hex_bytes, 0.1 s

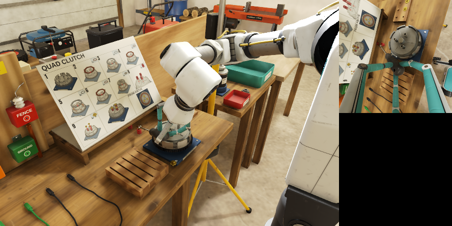R -22 475 613, -30 84 45, 48 54 -69, 22, tips 0 -15 197, 15 10 198, -16 10 199. Base. Camera 591, 0 54 84, 100 0 0

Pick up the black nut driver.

7A884B83481D82D84ED658008008007FF81080080E8047F4800800800
